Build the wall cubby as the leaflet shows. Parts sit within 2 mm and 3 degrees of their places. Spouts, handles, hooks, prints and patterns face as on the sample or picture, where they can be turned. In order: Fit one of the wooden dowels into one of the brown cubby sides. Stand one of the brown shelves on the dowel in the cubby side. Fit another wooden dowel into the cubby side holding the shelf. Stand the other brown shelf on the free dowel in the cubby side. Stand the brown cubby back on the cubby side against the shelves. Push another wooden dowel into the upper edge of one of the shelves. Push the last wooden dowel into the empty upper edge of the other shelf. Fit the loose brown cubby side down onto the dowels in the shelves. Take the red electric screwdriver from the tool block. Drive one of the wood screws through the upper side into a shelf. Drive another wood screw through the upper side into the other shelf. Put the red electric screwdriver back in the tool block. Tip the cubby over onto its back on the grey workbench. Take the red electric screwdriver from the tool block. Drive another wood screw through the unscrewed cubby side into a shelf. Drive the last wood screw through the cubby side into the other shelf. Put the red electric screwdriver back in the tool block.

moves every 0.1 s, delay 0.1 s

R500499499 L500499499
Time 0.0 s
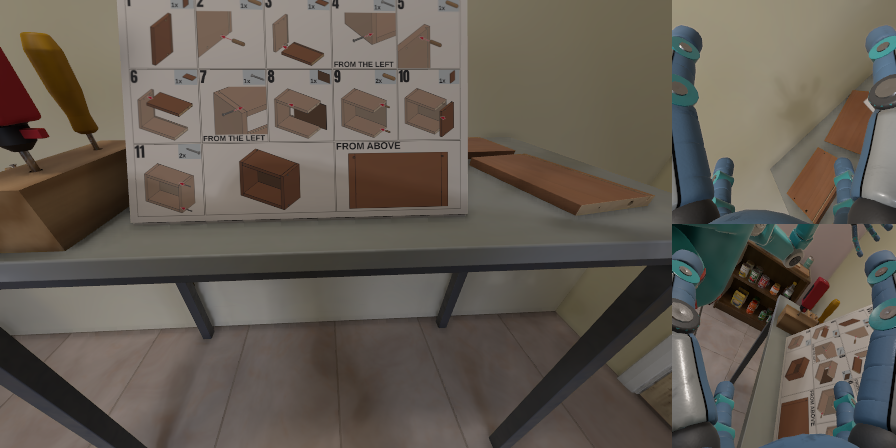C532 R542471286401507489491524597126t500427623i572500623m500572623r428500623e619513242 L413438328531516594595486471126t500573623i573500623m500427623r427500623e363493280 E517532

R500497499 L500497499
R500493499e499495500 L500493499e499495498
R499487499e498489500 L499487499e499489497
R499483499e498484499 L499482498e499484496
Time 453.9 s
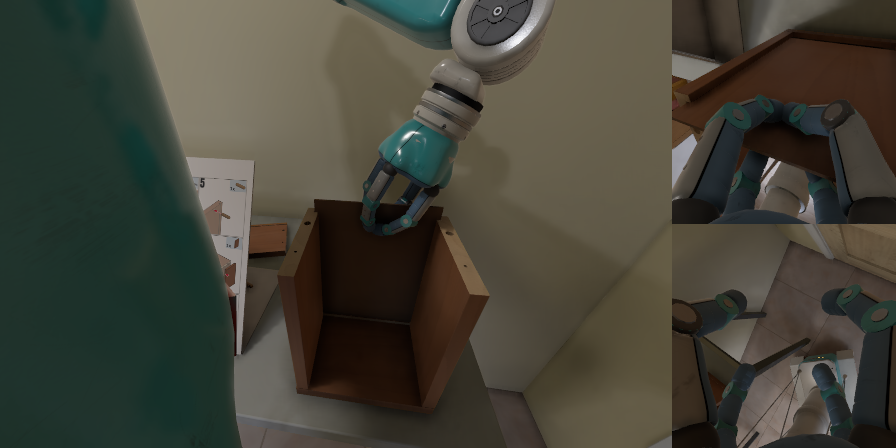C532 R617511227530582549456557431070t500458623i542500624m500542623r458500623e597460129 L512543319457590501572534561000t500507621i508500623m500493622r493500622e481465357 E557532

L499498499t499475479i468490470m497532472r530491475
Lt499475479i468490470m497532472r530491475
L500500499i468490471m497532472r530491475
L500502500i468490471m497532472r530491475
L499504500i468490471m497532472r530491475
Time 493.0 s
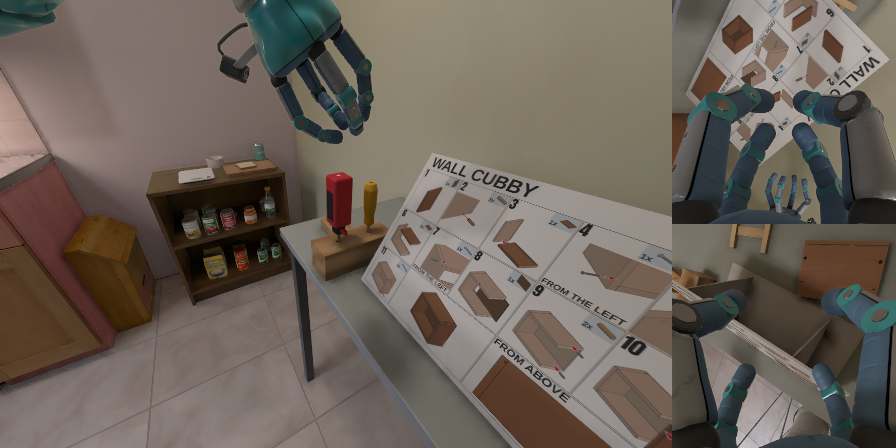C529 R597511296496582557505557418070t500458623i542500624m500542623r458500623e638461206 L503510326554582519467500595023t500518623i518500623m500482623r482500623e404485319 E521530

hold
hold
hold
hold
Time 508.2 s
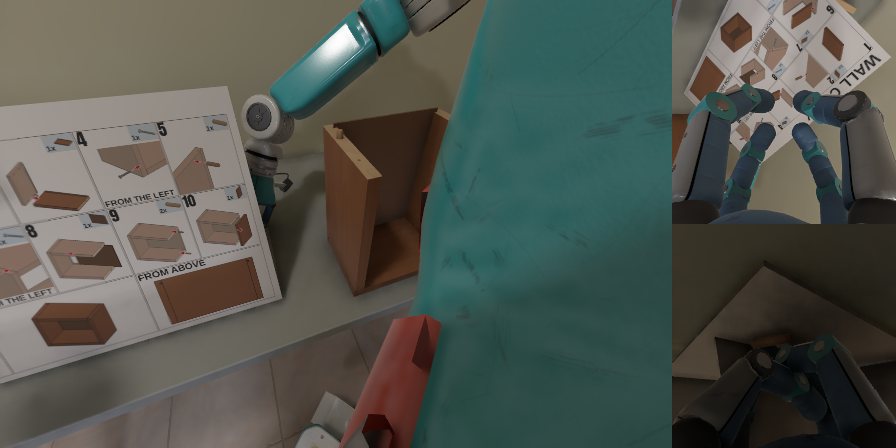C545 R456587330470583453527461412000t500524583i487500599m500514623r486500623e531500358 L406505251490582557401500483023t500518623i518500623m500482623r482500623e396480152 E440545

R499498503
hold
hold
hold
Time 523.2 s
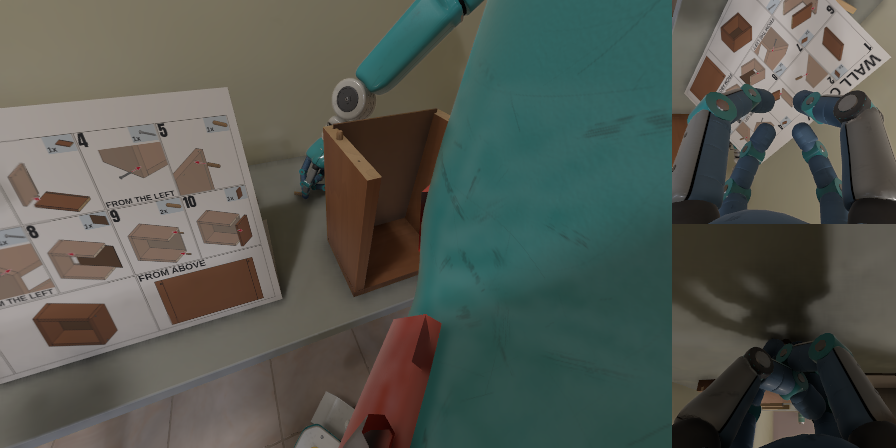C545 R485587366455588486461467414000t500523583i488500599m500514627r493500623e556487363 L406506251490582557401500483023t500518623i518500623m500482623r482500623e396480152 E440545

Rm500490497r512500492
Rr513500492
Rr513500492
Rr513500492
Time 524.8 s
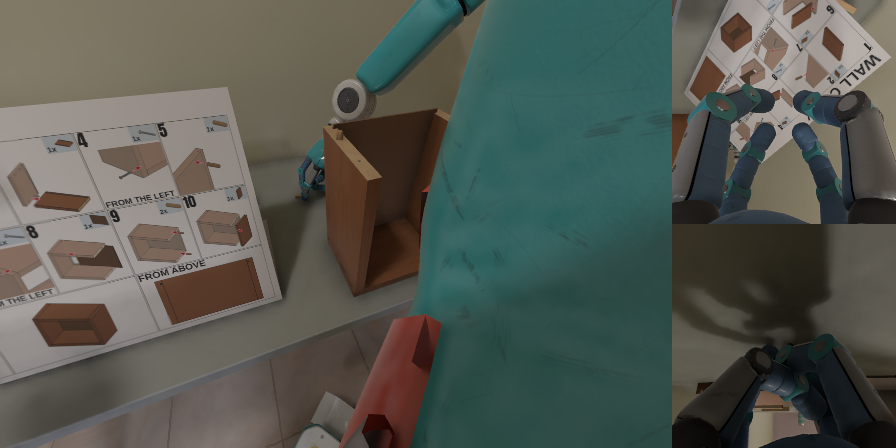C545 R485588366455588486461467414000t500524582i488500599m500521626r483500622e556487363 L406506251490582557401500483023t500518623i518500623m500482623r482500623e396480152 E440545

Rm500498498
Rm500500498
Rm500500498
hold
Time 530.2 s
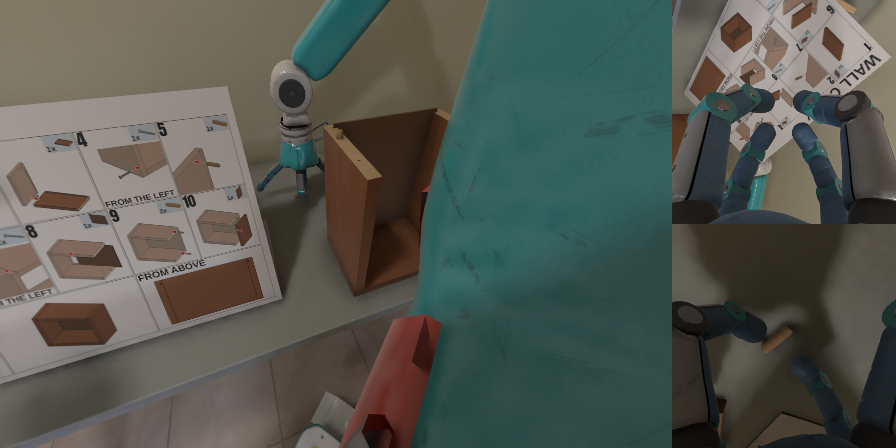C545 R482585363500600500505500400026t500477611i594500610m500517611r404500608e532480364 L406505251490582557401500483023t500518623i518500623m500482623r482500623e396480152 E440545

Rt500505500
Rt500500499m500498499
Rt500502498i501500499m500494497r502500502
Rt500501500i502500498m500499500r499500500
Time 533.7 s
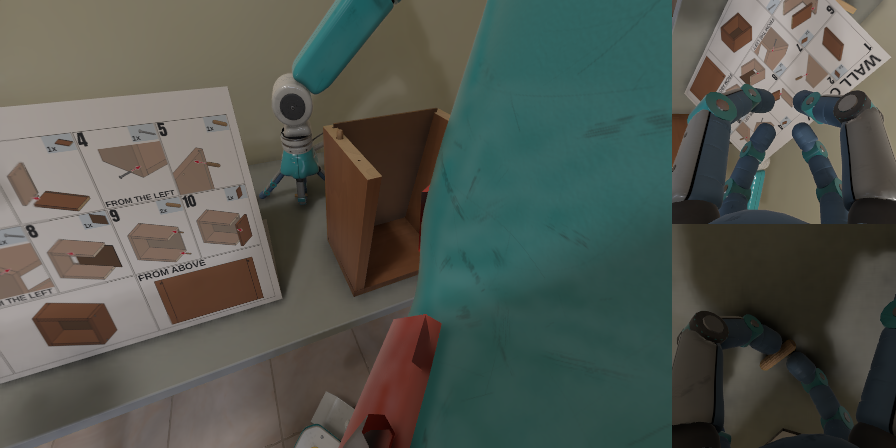C545 R482590363500600500505500400008t500489611i594500611m500511611r406500611e531484363 L406505251490582557401500483023t500518623i518500623m500482623r482500623e396480152 E440545

Rt500504501m500496501
Rt500500499m500499499
Rt500502498i500500499m500496497r500500499
Ri497500502r503500502
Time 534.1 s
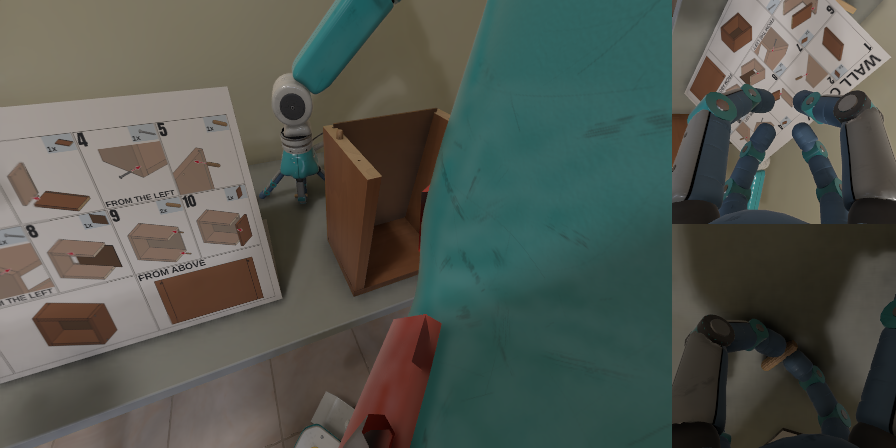C545 R482590363500600500505500400004t500492611i594500611m500509611r406500611e531484363 L406505251490582557401500483023t500518623i518500623m500482623r482500623e396480152 E440545

Rt500503498i496500504m500495497r504500504
Rt500503499i495500504r505500504
hold
hold
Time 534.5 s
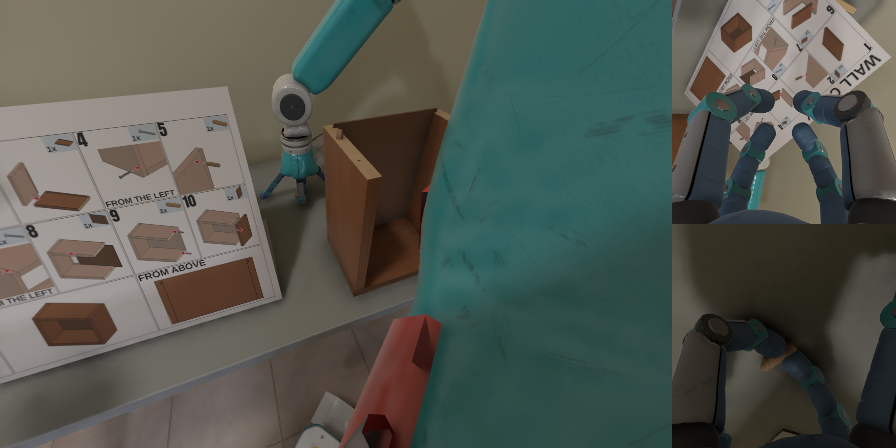C545 R482590363500600500505500400003t500492610i593500612m500508610r407500612e531484363 L406505251490582557401500483023t500518623i518500623m500482623r482500623e396480152 E440545

R501496499
R501493499i494500504m500496498r506500504
R501491500
R501489500t500503498i496500503r505500503
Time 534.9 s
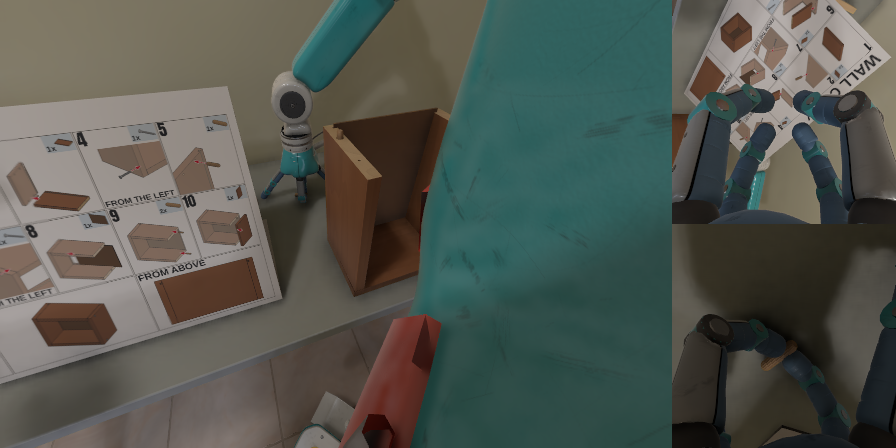C545 R482589363500600500505500400003t500492611i588500615m500508610r412500615e532483363 L406505251490582557401500483023t500518623i518500623m500482623r482500623e396480152 E440545

R501489500i495500503r506500503
R501490500
Ri498500501r506500503
R500497499i498500501
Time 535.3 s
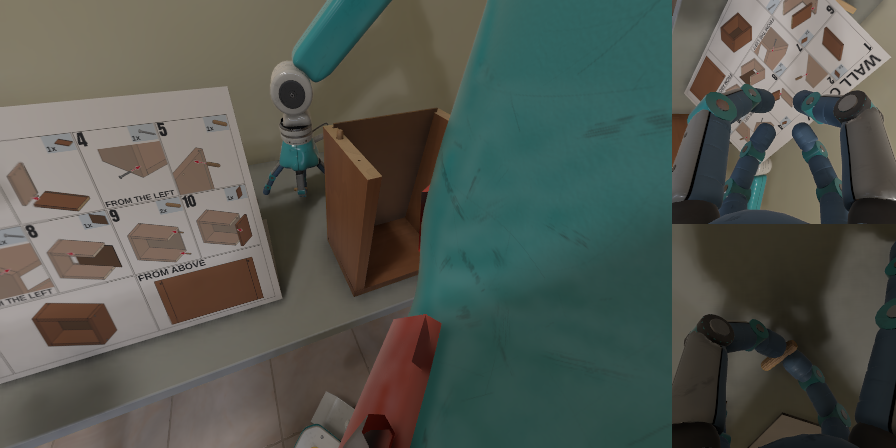C545 R482585363500600500505500400003t500492611i583500619m500509610r418500618e533480364 L406505251490582557401500483023t500518623i518500623m500482623r482500623e396480152 E440545

hold
hold
Ri498500501r496500498
hold
hold
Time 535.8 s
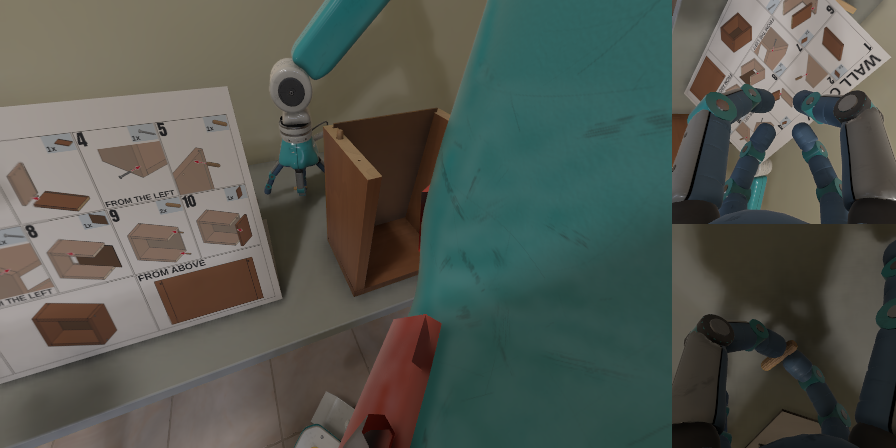C545 R482585363500600500505500400003t500492611i581500620m500509610r417500618e533480364 L406505251490582557401500483023t500518623i518500623m500482623r482500623e396480152 E440545

Rr496500498
Rr496500498
Rr496500498
Rr496500497
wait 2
R501489500
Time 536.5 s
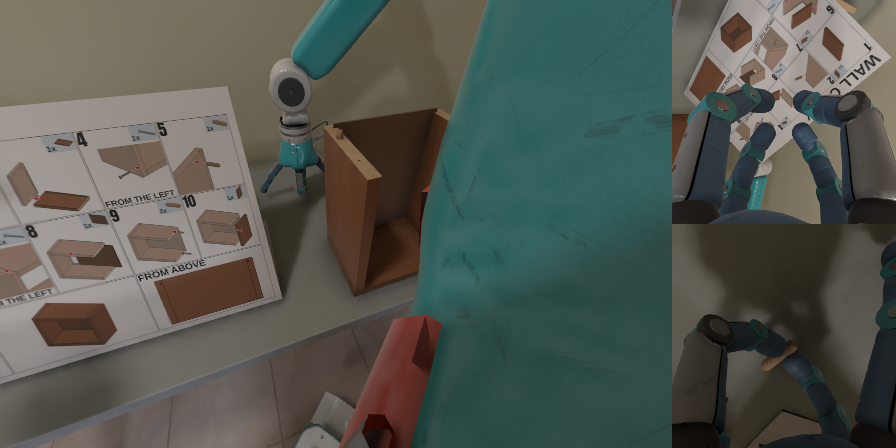C545 R482585363500600500505500400003t500492611i580500620m500509610r411500614e533480364 L406505251490582557401500483023t500518623i518500623m500482623r482500623e396480152 E440545

R501480500
R502474500499502500500
R504474500497504500500
R507478502494507499500
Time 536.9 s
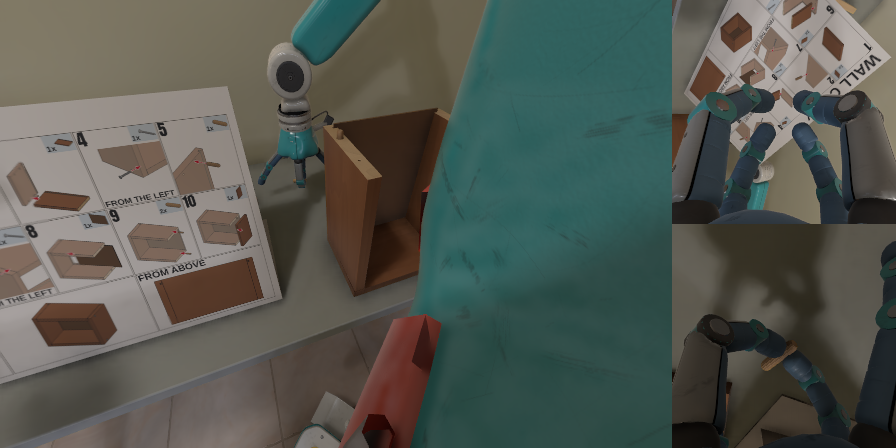C545 R482575363500600498502498400003t500492611i580500620m500509610r411500614e537474365 L406505251490582557401500483023t500518623i518500623m500482623r482500623e396480152 E440545

R510484503491510499500
R511487503490511499500
R511488503489511499500
R511488503489512499500
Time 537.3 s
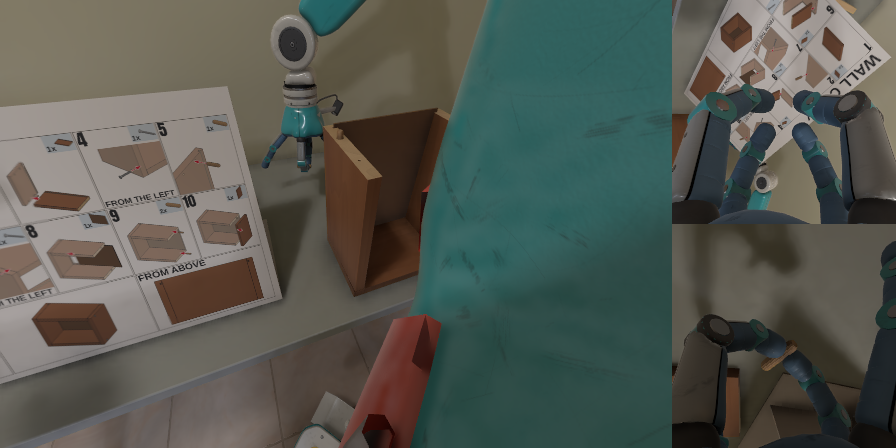C545 R486570364500599485489486402003t500492611i580500620m500509610r411500614e542472366 L406505251490582557401500483023t500518623i518500623m500482623r482500623e396480152 E440545

R511488503490512499500
R511488503490511498500e508494500
R511488503490511498500
R511488503490512499500
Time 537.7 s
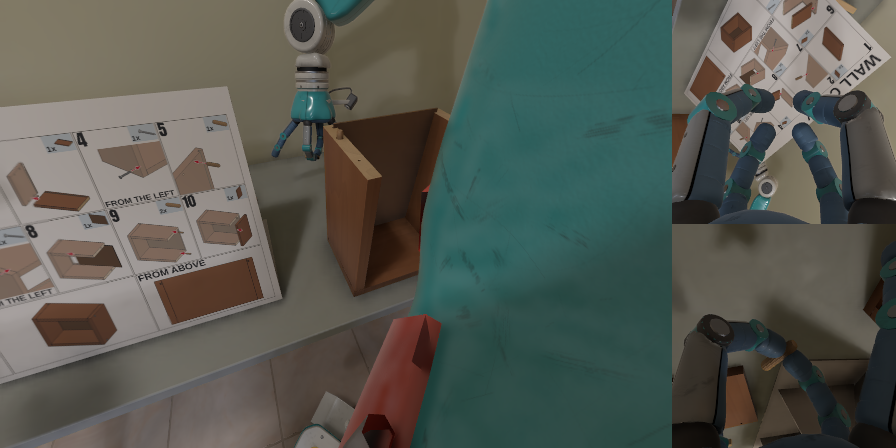C545 R490565365498595470472471409003t500492611i580500620m500509610r411500614e547470366 L406505251490582557401500483023t500518623i518500623m500482623r482500623e396480152 E440545

R512489502490512499500
R512488503490511499500
R511488503489511499500
R511489503489512499500
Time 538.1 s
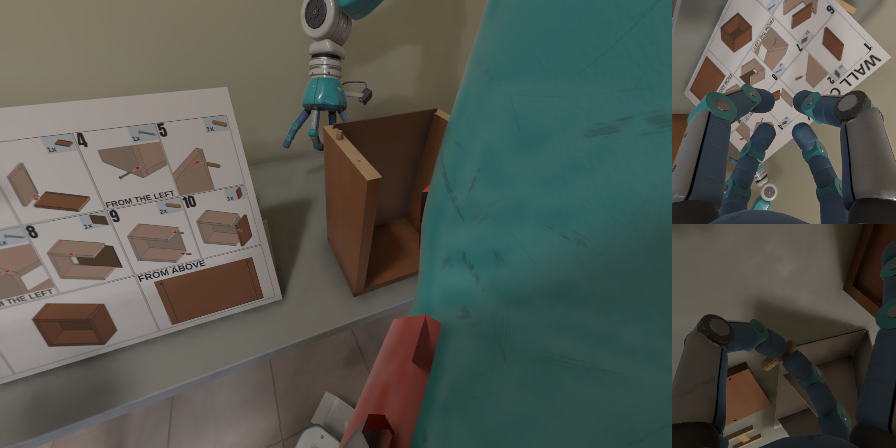C545 R495560366493589455454457422003t500492611i580500620m500509610r411500614e552469365 L406506251490582557401500483023t500518623i518500623m500482623r482500623e396480152 E440545

R511490502490512499500
R511490501490512499500
R511490500490511498500
R510491499490511498500
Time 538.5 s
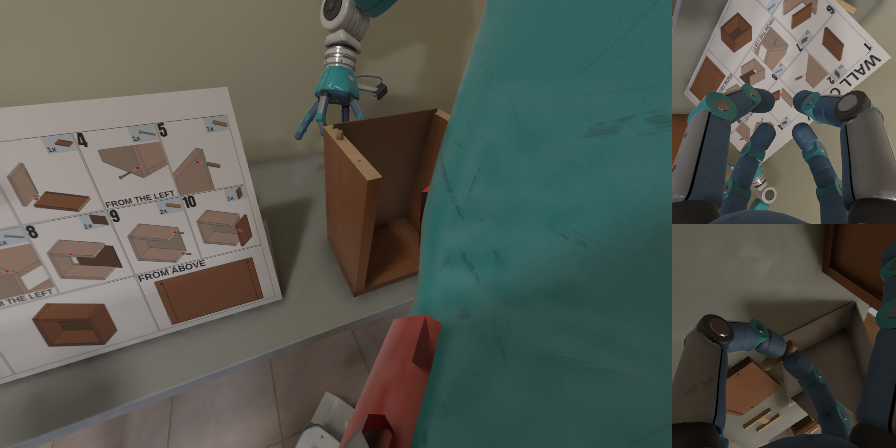C545 R500556367485581444441447439003t500492611i580500620m500509610r411500614e556469365 L406506251490582557401500483023t500518623i518500623m500482623r482500623e396480152 E440545

R509492499490512499500
R509493499490512499500
R510493498489511499500
R510493498489511499500
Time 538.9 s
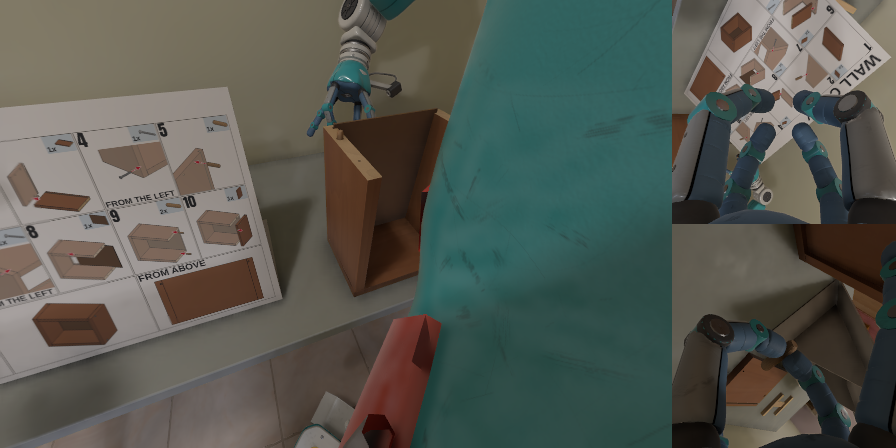C545 R503553366477574436432441457003t500492611i580500620m500509610r411500614e559470364 L406506251490582557401500483023t500518623i518500623m500482623r482500623e396480152 E440545

R509492498490512499500
R509493498490512499500
R509494498490511499500
R506495499
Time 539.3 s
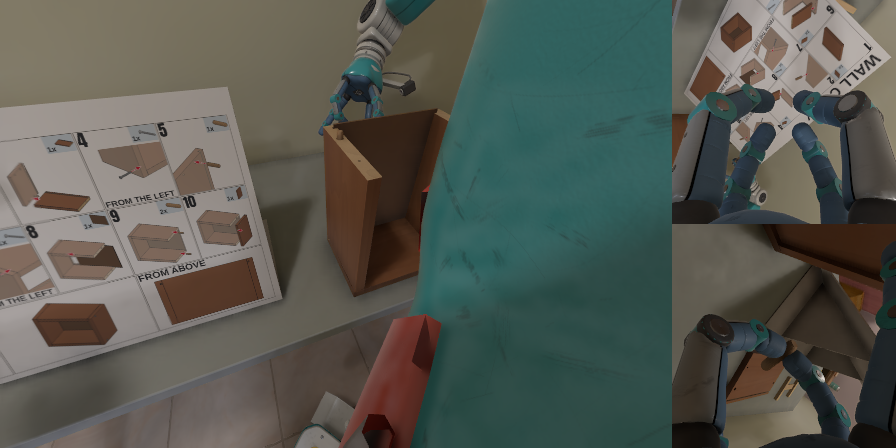C545 R506550365466563430425437479003t500492611i580500620m500509610r411500614e563470363 L406506251490582557401500483023t500518623i518500623m500482623r482500623e396480152 E440545

R502497499498502500500
hold
hold
hold
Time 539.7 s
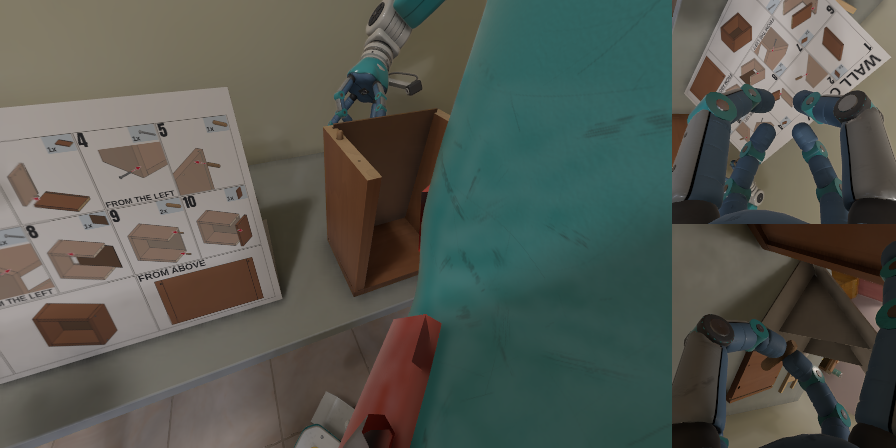C545 R507549365464561429424437484003t500492611i580500620m500509610r411500614e564470363 L406506251490582557401500483023t500518623i518500623m500482623r482500623e396480152 E440545

hold
R501500499
hold
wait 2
R505496499496505499500e508502499
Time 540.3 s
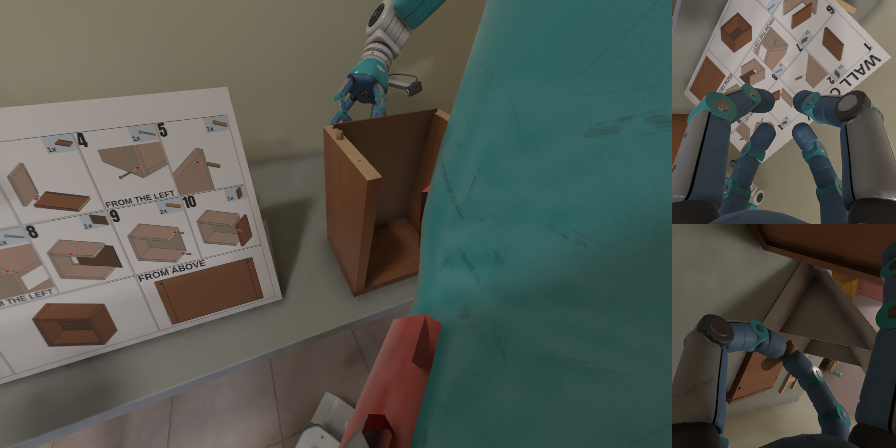C545 R507549365464561429424437484003t500492611i580500620m500509610r411500614e564470363 L406506251490582557401500483023t500518623i518500623m500482623r482500623e396480152 E440545

R508494498492510499500e515506496 Le500501500
R510493497490512499500e520510494 Le500500499
R510493498490512499500e523513492 Le500500499
R510493498489512499500e523515491
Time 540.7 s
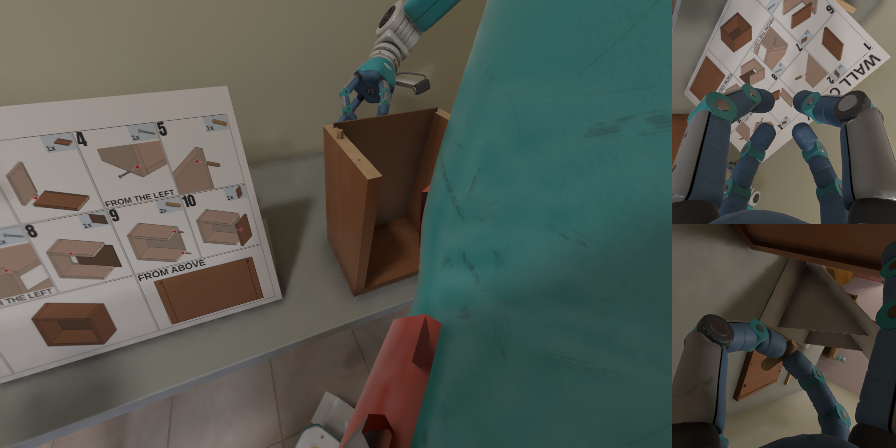C545 R510547364454552428422438505003t500492611i580500620m500509610r411500614e572473360 L406505251490582557401500483023t500518623i518500623m500482623r482500623e396480152 E440545

R509493498489512499500e524515489
R509493498490512499500e523514489
R510493498490512499500e523514488
R510492498490512500500e523514487
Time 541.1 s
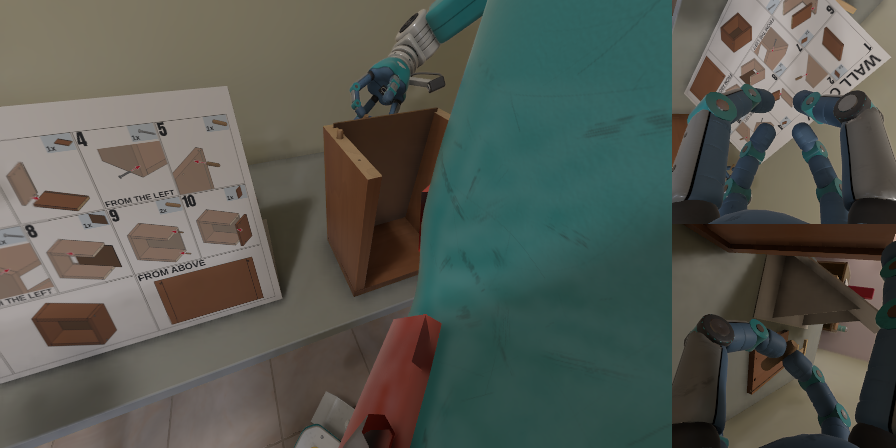C545 R513544364444543430423441525003t500492611i580500620m500509610r411500614e582479356 L406505251490582557401500483023t500518623i518500623m500482623r482500623e396480152 E440545

R510493498490512500500e522511486
R509492498490512499500e521511486
R509492497490512499500e521511485
R509493497489512499500e521512483
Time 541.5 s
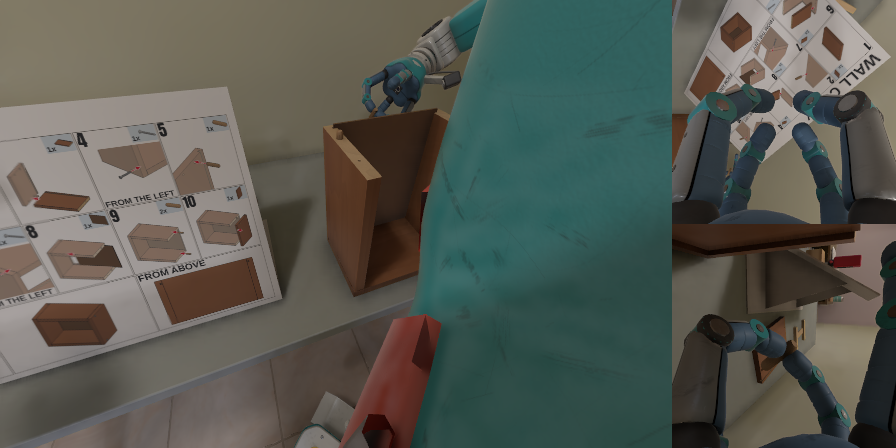C545 R517541363431533436430449550003t500492611i580500620m500509610r411500614e592484349 L406505251490582557401500483023t500518623i518500623m500482623r482500623e396480152 E440545

R509493498490512499500e519512484
R509493498490511499500e518510484
R509493497490511499500e519510481
R509492497490512499500e518508482
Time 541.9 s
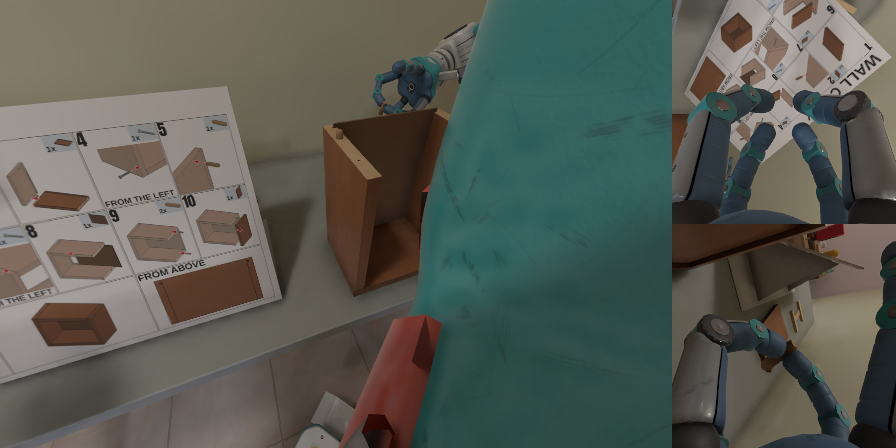C545 R520538362422526443438458566003t500492611i580500620m500509610r411500614e600488341 L406505251490582557401500483023t500518623i518500623m500482623r482500623e396480152 E440545

R510493497490512499500e518507480
R509493497490512500500e516508481
R509493498490512500500e516507479
R509492498489511499500e516506478
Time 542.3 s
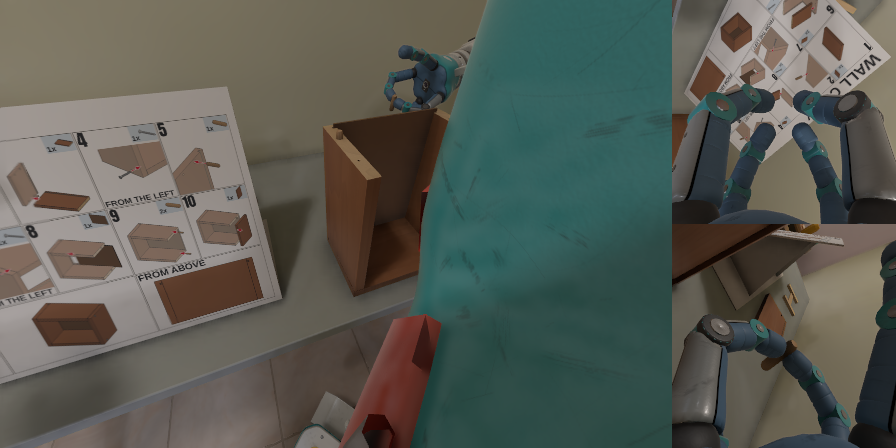C545 R524536361413519455451470582003t500492611i580500620m500509610r411500614e608490333 L406505251490582557401500483023t500518623i518500623m500482623r482500623e396480152 E440545

R509492497489511499500e515506478
R509493497490512499500e515506476
R509493497490512499500e514506475
R508493497490511499500e513506475
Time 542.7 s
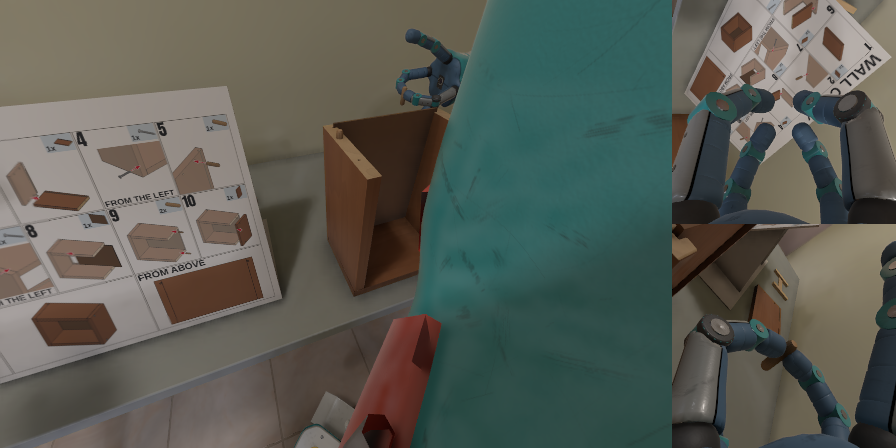C545 R528533361406515468466484593003t500492611i580500620m500509610r411500614e614493322 L406505251490582557401500483023t500518623i518500623m500482623r482500623e396480152 E440545

R508493497490511499500e512506474
R507493498492510500500e510504477
R506494498494507500500e507502483
R503497499496504500500
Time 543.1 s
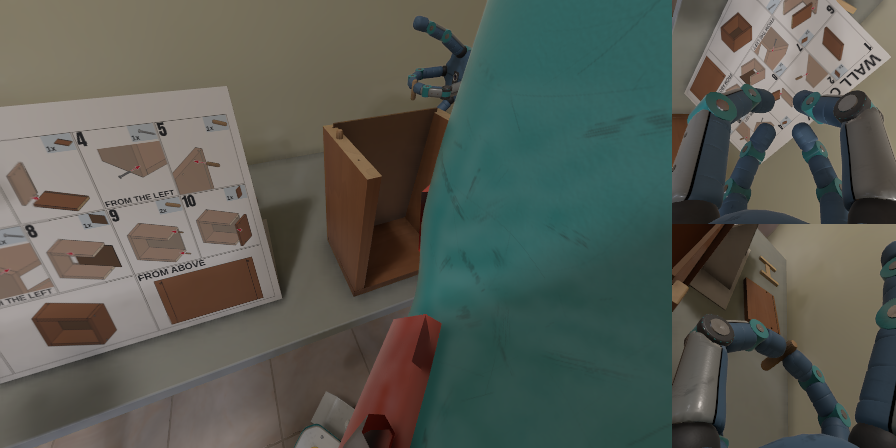C545 R531530360402512482481498598003t500492611i580500620m500509610r411500614e618494313 L406505251490582557401500483023t500518623i518500623m500482623r482500623e396480152 E440545

hold
hold
hold
hold
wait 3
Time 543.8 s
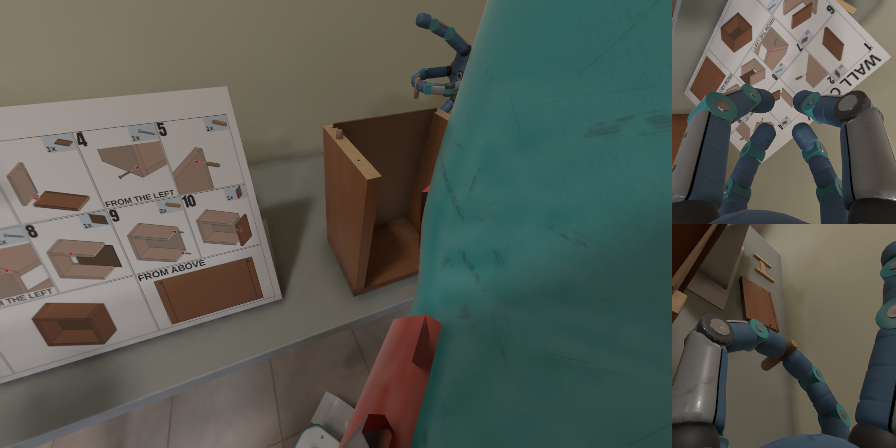C545 R531530360402512483483500598003t500492611i580500620m500509610r411500614e619495313 L406505251490582557401500483023t500518623i518500623m500482623r482500623e396480152 E440545

R499499500
hold
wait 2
R506494491501500497500e506495490
R512490483501500494500e511491479
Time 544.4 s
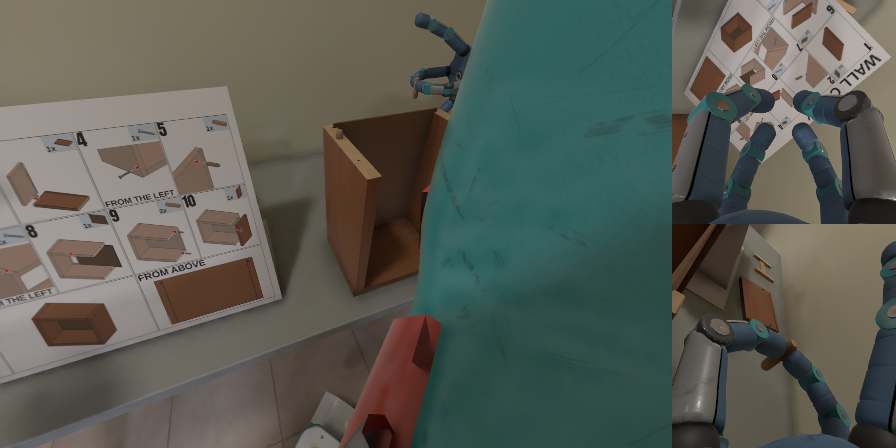C545 R531529360402512483482500598003t500492611i580500620m500509610r411500614e620494311 L406505251490582557401500483023t500518623i518500623m500482623r482500623e396480152 E440545

R515489479501500494500e512491474
R514490478501500494500e511491474
R512493479501500495500e509495473
R509496479501500497500e505501474
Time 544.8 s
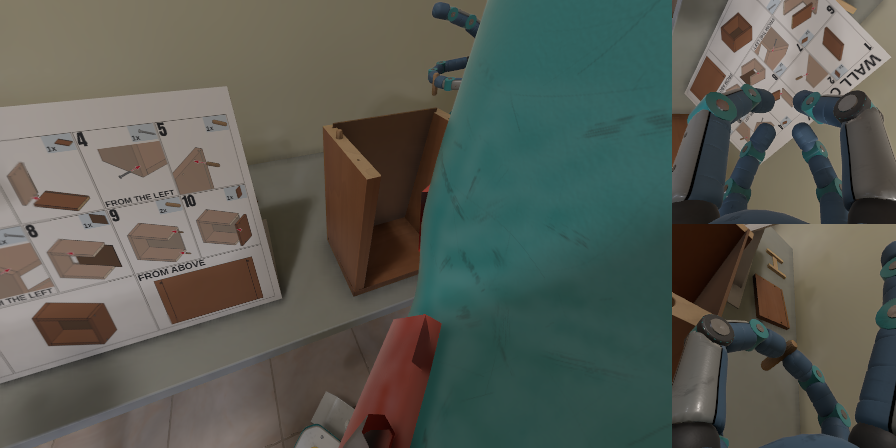C545 R537526351404522483483500598003t500492611i580500620m500509610r411500614e624490300 L406505251490582557401500483023t500518623i518500623m500482623r482500623e396480152 E440545

R506498480e502507475
R505500481e500511476
R504501482e499513476
R503501482e497514476
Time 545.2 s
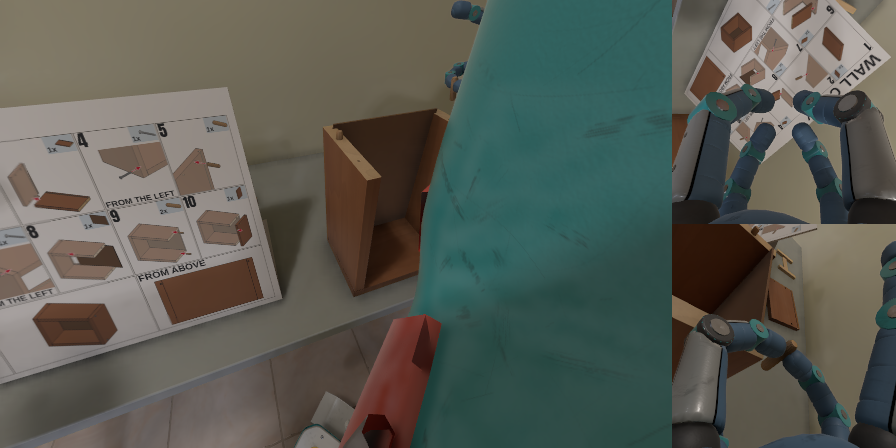C545 R539526342404524483483499599003t500492611i580500620m500509610r411500614e625494289 L406505251490582557401500483023t500518623i518500623m500482623r482500623e396480152 E440545

R503501483e496513477
R503501485e495513479
R502500491e497508487
Re499503496
